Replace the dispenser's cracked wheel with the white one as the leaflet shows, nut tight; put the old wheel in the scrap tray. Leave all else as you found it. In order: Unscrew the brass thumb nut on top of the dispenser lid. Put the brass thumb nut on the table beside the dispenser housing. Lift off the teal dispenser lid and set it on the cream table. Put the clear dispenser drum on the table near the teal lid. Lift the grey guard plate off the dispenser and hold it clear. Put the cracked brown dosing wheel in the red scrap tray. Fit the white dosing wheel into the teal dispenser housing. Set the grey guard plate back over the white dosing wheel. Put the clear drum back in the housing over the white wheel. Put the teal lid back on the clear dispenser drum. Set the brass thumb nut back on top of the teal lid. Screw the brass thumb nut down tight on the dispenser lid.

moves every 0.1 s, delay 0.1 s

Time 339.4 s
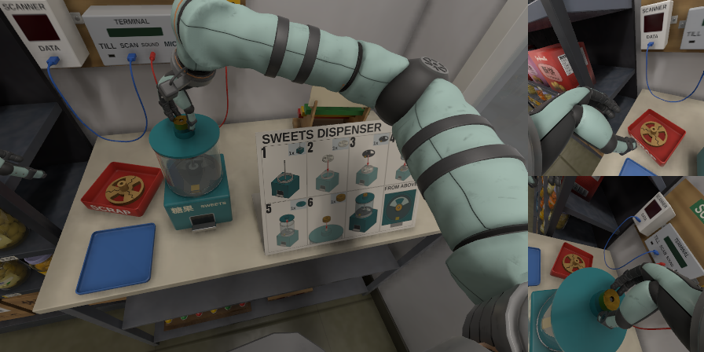C549 R463570347501600500417500555038t512514604i518565606m503565605e555543327 L408572315526582551590499456046t513490605i518432605m503431605e370558230 E481542

R500499499500490500500
hold
hold
R502499499t500503500i500496499m501498500
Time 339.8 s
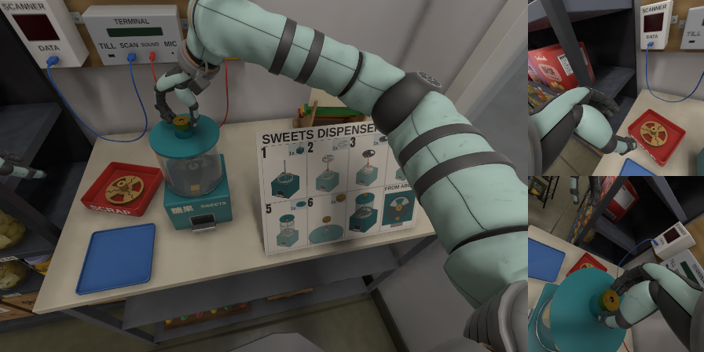C549 R463570347500600500405500532038t512514604i518565606m503565605e555546327 L408572315526582551590499456046t513490605i518432605m503431605e370558229 E481542

Rt500508500i500491499m501492500
Rt500512500i500488500m500489500
Rt500511500i500490500m500489500
Rt501506499i500497499m500501500
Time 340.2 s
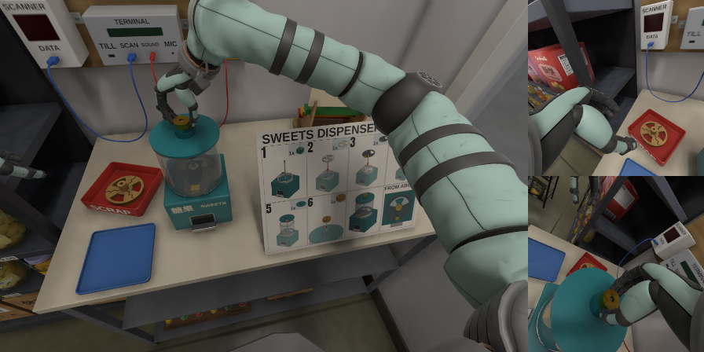C549 R463570347500600500406500533027t512519604i518559605m504559605e555546327 L408572315526582551590499456046t513490605i518432605m503431605e370558230 E481542

Rt502518494i499489496m500499498
Rt504529488i499482493m500495497
Rt504529488m500493497
Rt504530487i499478492m500490497
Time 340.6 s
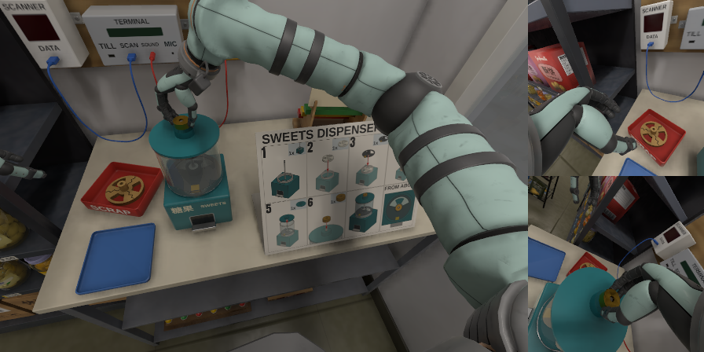C549 R463571347500600500406500533022t512522604i518558605m503557604e555546327 L408572315526582551590499456046t513490605i518432605m503431605e370558230 E481542

hold
R500498499500501500500m501491497
R500498499500502500500i498478492
R501498499500503500500
R501498499500508500500
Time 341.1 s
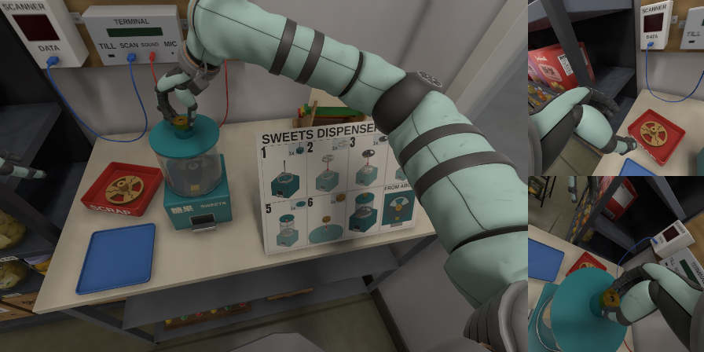C549 R463571347500600500406500535022t511522604i519557605m504556604e555546327 L408572315526582551590499456046t513490605i518432605m503431605e370558230 E481542

R501498499500516500500t505524491i498482494m500494498e498497500
R501498499500526500500t505522493i498484495m500495498
R501499499500534500500t506522493
R501498499500538500500
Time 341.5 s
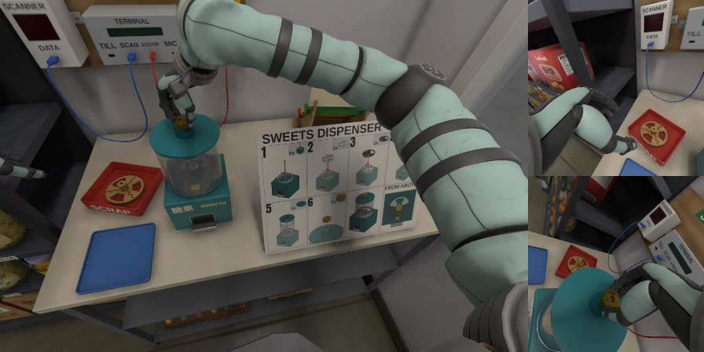C549 R463570347500600500421500561022t511522604i518557605m504556604e555544327 L408572315526582551590499456046t513490605i518432605m503431605e370558230 E481542

R501498499500536500500
R501498499501523500500t507526491i499482494m500493498
Rt509529489i499481493
Rt510532487i498479492m500491497
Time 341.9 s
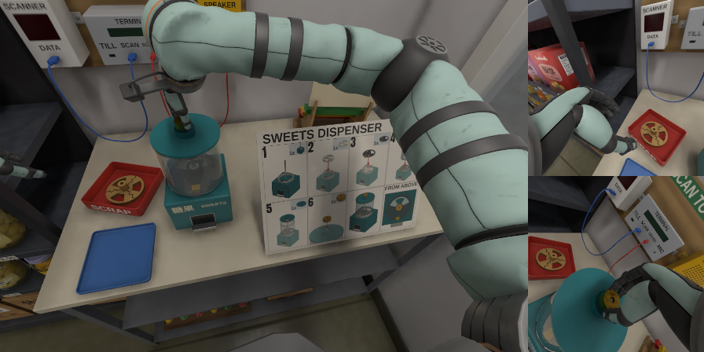C549 R464570347501600501452500588022t508521604i519556605m503556605e550535326 L408572315526582551590499456046t513490605i518432605m503431605e371558230 E481542

Rt511532487
R502498500500503500500
R502499499499518500500
R502499499500531500500
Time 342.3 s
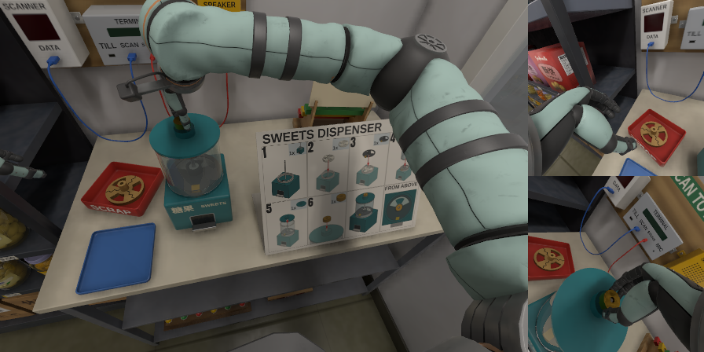C549 R463570347500600500457500590022t509522604i517557605m503556605e549534326 L408572315526582551590499456046t513490605i518432605m503431605e371558230 E481542

R502498499501523500500
R503498499500509500500t513532486
hold
hold
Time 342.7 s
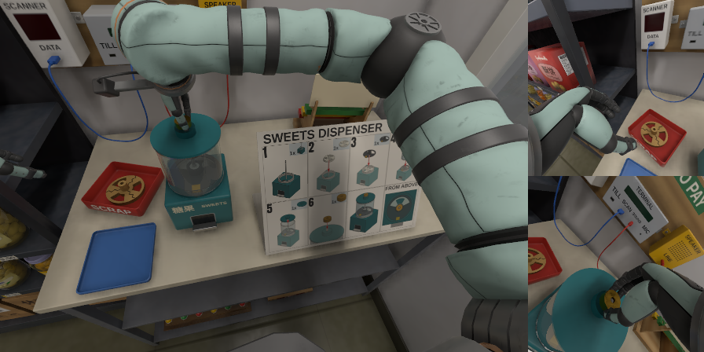C549 R464570347501600500481500598022t507522604i517557605m503556605e544529324 L408572315526582551590499456046t513490605i518432605m503431605e371558230 E481542

R503498499500500500500
hold
Rt514532486
hold
Rt513528489i499481493m500492497
Rt506512497i500492498m500497499
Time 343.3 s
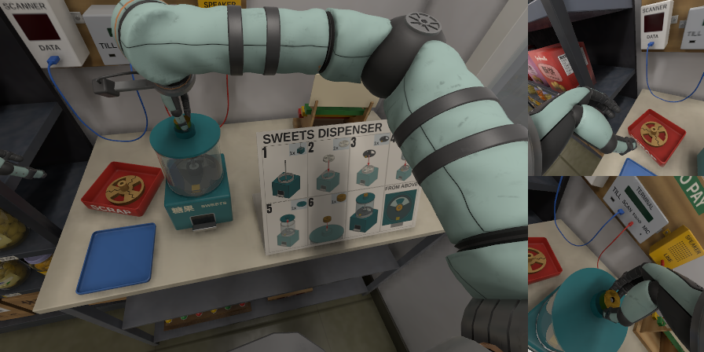C549 R464570347501600500481500598022t508522604i518557605m503556605e544529324 L408572315526582551590499456046t513490605i518432605m503431605e371558230 E481542

Rt499500500i500501500m500501500
Rt500499500
Rt500498500i499502500m500502500
Rt500498500i499501500m500502500
R501499499t501495500i499504500m500504500
Rt503490500i500510500m500510500
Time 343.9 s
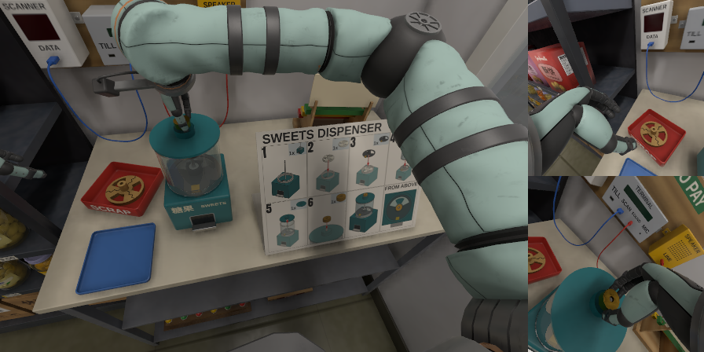C549 R464570347501600500481500598027t508519604i518560605m503559605e543529324 L408572315526582551590499456046t513490605i518432605m503431605e370558230 E481542

Rt504486500i500516499m500514500
Rt503487500i500514500m500514500
Rt502491500i500507500
hold
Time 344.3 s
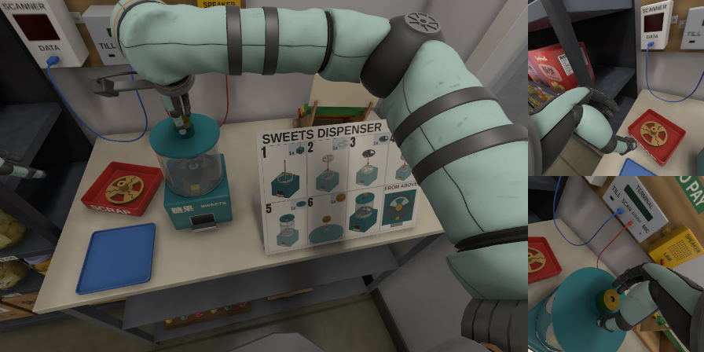C549 R463570347501600500481500598053t511507604i518574605m503572605e543529324 L408572315526582551590499456046t513490605i518432605m503431605e370558230 E481542

Rt501498500m501501500
hold
R502497499
R502490499501500501500
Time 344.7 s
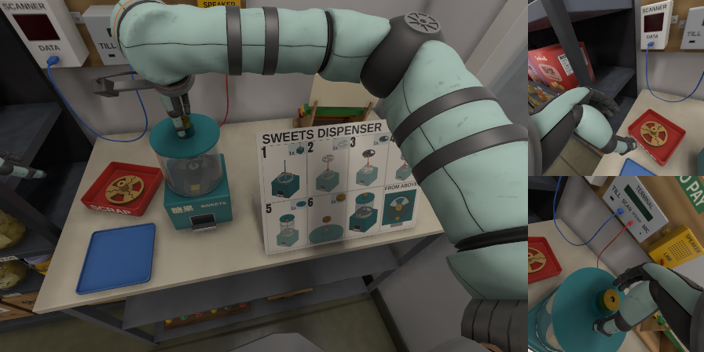C549 R463570347501600500481500598060t512503604i518576606m504576605e543529324 L408572315526582551590499456046t513490605i518432605m503431605e370558230 E481542

R504480498501499501500
R513474494504494503500
R524473490507490505500
R534478487509488505500
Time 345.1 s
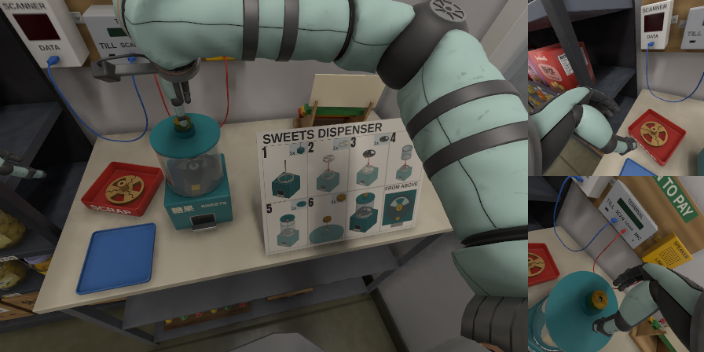C549 R467562345497600505476495597061t512503604i518576606m504576605e548525323 L408572315526582551590499456046t513490605i518432605m503431605e371558230 E481542

R539484484509487505500
R540490484509487505500
R539495484508487505500
R536498485507488504500
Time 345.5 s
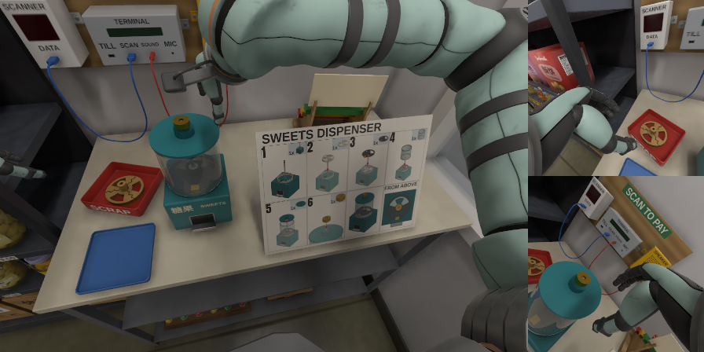C549 R482556339487598517459479589061t512503604i518576606m504576605e569526322 L408572315526582551590499456046t513490605i518432605m503431605e370558230 E481542

R532499486507490504500
R526500488506491503500
R521501490504493502500
R513500493502496501500
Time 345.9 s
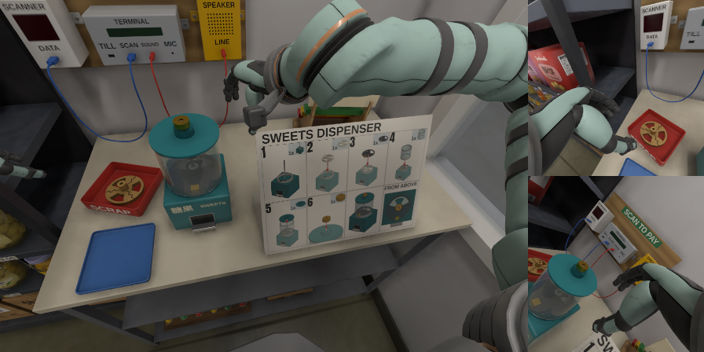C549 R495556334478594525448467579060t512503604i518576606m504576605e589530317 L408572315526582551590499456046t513490605i518432605m503431605e370558230 E481542

hold
R500499499
hold
hold
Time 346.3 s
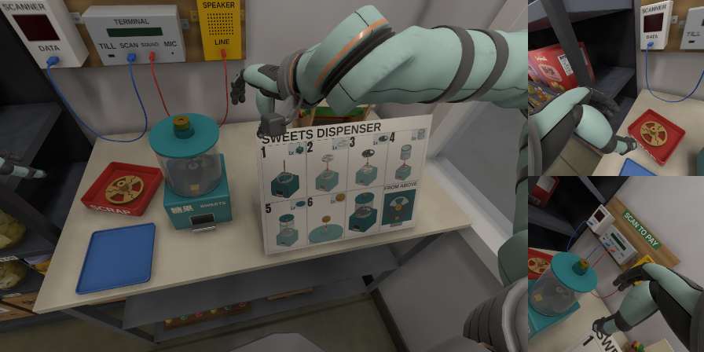C549 R497557333477594525446466577060t512503604i518576606m504576605e593531314 L408572315526582551590499456046t513490605i518432605m503431605e370559230 E481542

hold
hold
hold
hold
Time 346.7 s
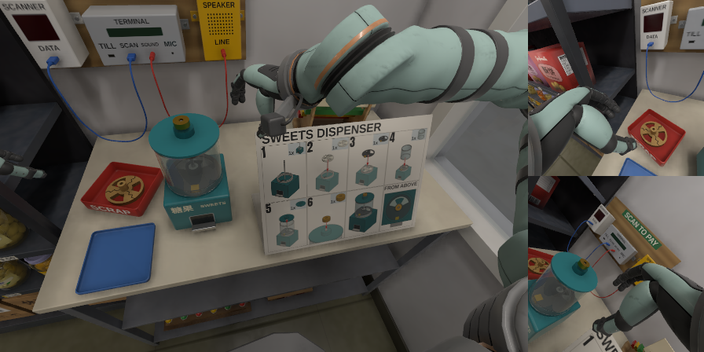C549 R497557333477594525446466577060t512503604i518576606m504576605e593531314 L408572315526582551590499456046t513490605i518432605m503431605e370558230 E481542

hold
hold
hold
hold
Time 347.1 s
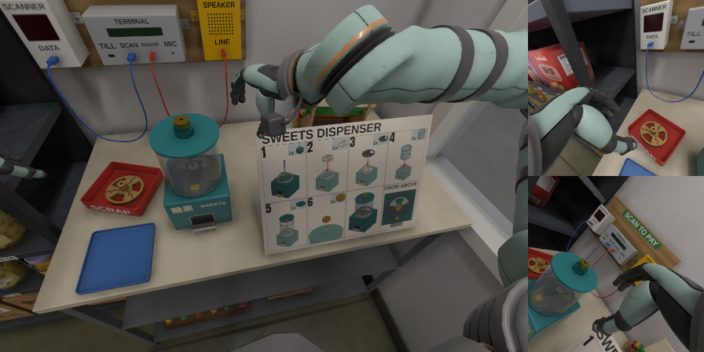C549 R497557333477594525446466577060t512503604i518576606m504576605e593531314 L408572315526582551590499456046t513490605i518432605m503431605e370558230 E481542

done
